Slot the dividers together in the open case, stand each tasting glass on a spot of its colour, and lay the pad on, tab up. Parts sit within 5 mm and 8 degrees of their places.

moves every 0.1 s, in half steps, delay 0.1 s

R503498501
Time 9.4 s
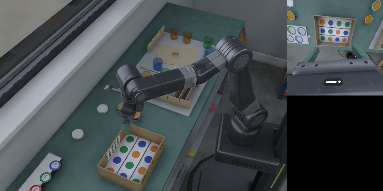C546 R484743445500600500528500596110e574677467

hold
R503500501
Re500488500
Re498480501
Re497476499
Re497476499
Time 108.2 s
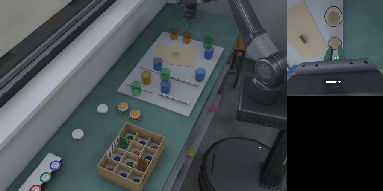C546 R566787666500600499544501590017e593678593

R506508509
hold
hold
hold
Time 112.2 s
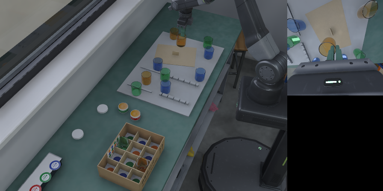C546 R552775628500600500544500590005e591658569

R464498394
R464498394
R462496395498500501500
R462498395
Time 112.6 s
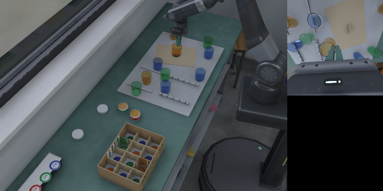C546 R544775605500600500544500590005e589652556

R462498395
R464498394
R464498394
R464498394
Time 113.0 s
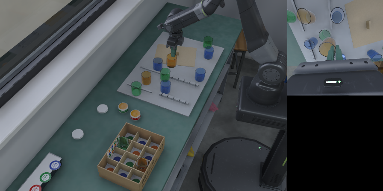C546 R535774582500600500544500590005e586650544

R464498394
R464498396
R464498396
R462498397
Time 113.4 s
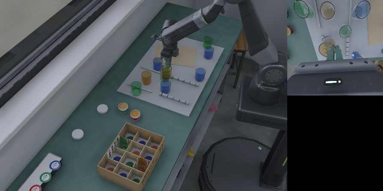C546 R527775559500600500544500590005e584648532

R462498397
R464498396
R464498396
R464498396
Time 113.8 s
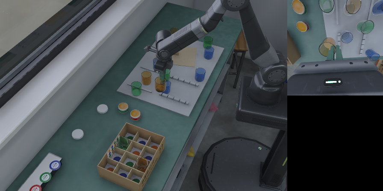C546 R518774536500600500544500590005e581649520

R462498397
R462498397498500501500
R464500396
R465498398
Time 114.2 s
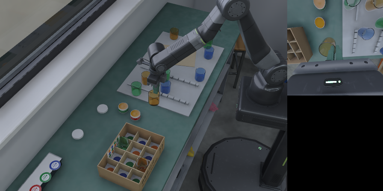C546 R509774514500600500544500590005e578652509

R465498398
R463498398
R463498398
R463498398
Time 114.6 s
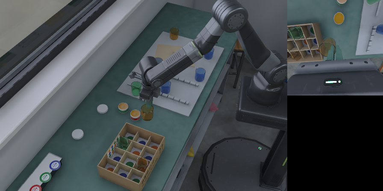C546 R501775491500600500544500590005e574657498

R464498396
R465498398
R468500405
R471502417
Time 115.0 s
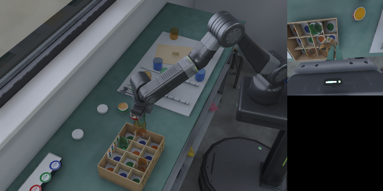C546 R492775468500600500544500590005e570665486

R479506442
R488508466
R497504486
R501500497498500501500
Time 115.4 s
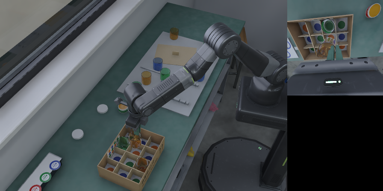C546 R488776457500600500544500590005e566672479

hold
hold
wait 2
R504498505
R505498507
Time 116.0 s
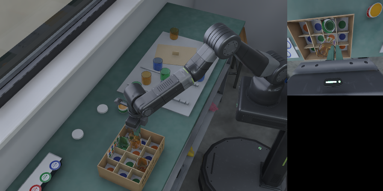C546 R488777457500600499544501590005e566672479

hold
hold
hold
R503506501
R503518501
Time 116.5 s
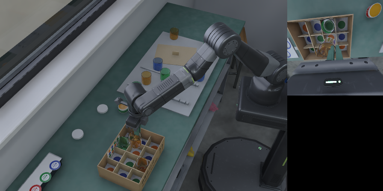C546 R488777457500600499544501590005e566672479

R503534501
R503546501
R503550501
R503550501
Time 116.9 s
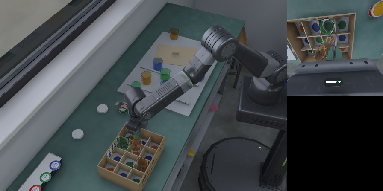C546 R488784457500600499544501590005e564675478

R503542501
R503534501
R503524501
R503518501
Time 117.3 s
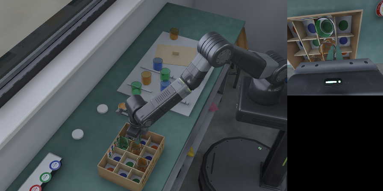C546 R488794457500600499544501590005e561680477

hold
hold
hold
R501498502500500500510
R501498502500500500507
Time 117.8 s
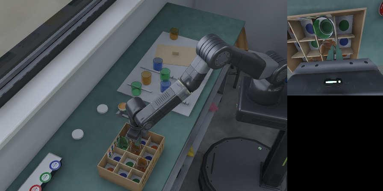C546 R488797457500600499544501590005e560681476

hold
hold
hold
hold
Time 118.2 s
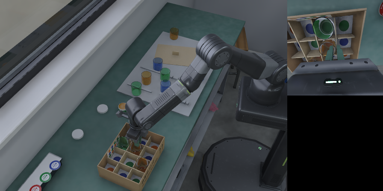C546 R488797457500600499544501590012e560682476

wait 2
R503486501
R503470503
R504454509
R506450519
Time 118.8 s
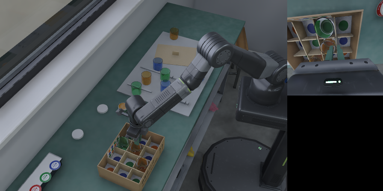C546 R488793458500600499544501590012e561680477

R511462543
R517482569
R520494591
R522496603
